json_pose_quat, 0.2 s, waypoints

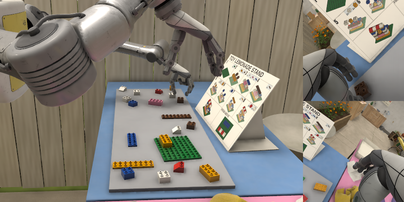R 611 -249 350, 0 0 -100, 100 0 0, 104, tips 9 -10 133, 25 112 135, 7 113 135, -11 113 131. L 720 441 64, 0 -1 -100, -98 19 0, 41, tips 14 -22 134, 25 -80 135, 7 -80 135, -11 -43 72. Base. Camera 447 -998 538, 9 94 -34, 100 -8 2
{"right": {"position": [0.611, -0.249, 0.350], "rotation": [0.001, -0.707, -0.707, 0.001], "gripper": 0.104, "thumb": [0.009, -0.010, 0.133], "index": [0.025, 0.112, 0.135], "middle": [0.007, 0.113, 0.135], "ring": [-0.011, 0.113, 0.131]}, "left": {"position": [0.720, 0.441, 0.064], "rotation": [0.004, 0.635, -0.772, 0.002], "gripper": 0.041, "thumb": [0.014, -0.022, 0.134], "index": [0.025, -0.080, 0.135], "middle": [0.007, -0.080, 0.135], "ring": [-0.011, -0.043, 0.072]}, "base": [0.000, 0.000, 0.000]}

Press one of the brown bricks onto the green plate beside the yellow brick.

{"right": {"rotation": [0.001, -0.707, -0.707, 0.000]}, "left": {"position": [0.721, 0.442, 0.062], "rotation": [0.000, 0.636, -0.772, 0.002], "middle": [0.007, -0.079, 0.135], "ring": [-0.011, -0.044, 0.071]}}
